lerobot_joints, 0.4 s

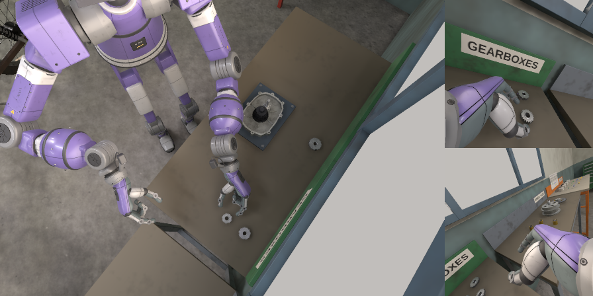R joints 47 58 -39 123 11 -58 126, 551 -201 161, 58 58 -57, 71 -71 0, 30, tips 15 16 124, 15 77 126, 7 44 74, -10 40 66. L joints 51 10 -37 79 -2 -42 97, 651 3 34, 44 -66 -61, -83 -55 0, 32, tips 15 -14 124, 15 -79 125, 6 -44 74, -10 -40 66. Torso joints 469. Base. Camera 711 -52 1081, -24 13 -96, 49 87 -1
{"right_j1.pos": 47.2, "right_j2.pos": 57.6, "right_j3.pos": -39.0, "right_j4.pos": 123.5, "right_j5.pos": 11.1, "right_j6.pos": -57.8, "right_j7.pos": 125.8, "right_grip.pos": 31, "right_thumb_x.pos": 14.7, "right_thumb_y.pos": 16.1, "right_thumb_z.pos": 124.3, "right_index_x.pos": 14.7, "right_index_y.pos": 77.4, "right_index_z.pos": 125.6, "right_middle_x.pos": 6.5, "right_middle_y.pos": 43.9, "right_middle_z.pos": 73.9, "right_ring_x.pos": -9.9, "right_ring_y.pos": 40.1, "right_ring_z.pos": 65.8, "left_j1.pos": 51.2, "left_j2.pos": 10.1, "left_j3.pos": -36.9, "left_j4.pos": 78.6, "left_j5.pos": -2.1, "left_j6.pos": -41.8, "left_j7.pos": 96.6, "left_grip.pos": 33, "left_thumb_x.pos": 14.9, "left_thumb_y.pos": -14.4, "left_thumb_z.pos": 124.0, "left_index_x.pos": 14.9, "left_index_y.pos": -78.9, "left_index_z.pos": 125.1, "left_middle_x.pos": 6.5, "left_middle_y.pos": -43.7, "left_middle_z.pos": 74.2, "left_ring_x.pos": -9.9, "left_ring_y.pos": -40.1, "left_ring_z.pos": 65.6, "t1.pos": 468.8, "forward.pos": 0.0, "left.pos": 0.0, "turn_left.pos": 0.0}

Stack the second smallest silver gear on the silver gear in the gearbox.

{"right_j1.pos": 47.2, "right_j2.pos": 57.6, "right_j3.pos": -39.0, "right_j4.pos": 123.5, "right_j5.pos": 11.1, "right_j6.pos": -57.7, "right_j7.pos": 125.8, "right_grip.pos": 30, "right_thumb_x.pos": 14.7, "right_thumb_y.pos": 16.2, "right_thumb_z.pos": 124.3, "right_index_x.pos": 14.7, "right_index_y.pos": 77.4, "right_index_z.pos": 125.6, "right_middle_x.pos": 6.5, "right_middle_y.pos": 43.6, "right_middle_z.pos": 73.5, "right_ring_x.pos": -9.9, "right_ring_y.pos": 40.1, "right_ring_z.pos": 65.5, "left_j1.pos": 54.0, "left_j2.pos": 5.5, "left_j3.pos": -36.8, "left_j4.pos": 68.6, "left_j5.pos": -4.6, "left_j6.pos": -36.7, "left_j7.pos": 97.3, "left_grip.pos": 26, "left_thumb_x.pos": 14.9, "left_thumb_y.pos": -19.7, "left_thumb_z.pos": 124.1, "left_index_x.pos": 14.9, "left_index_y.pos": -73.6, "left_index_z.pos": 125.1, "left_middle_x.pos": 5.7, "left_middle_y.pos": -43.7, "left_middle_z.pos": 73.8, "left_ring_x.pos": -10.0, "left_ring_y.pos": -40.8, "left_ring_z.pos": 65.1, "t1.pos": 468.8, "forward.pos": 0.0, "left.pos": 0.0, "turn_left.pos": 0.0}
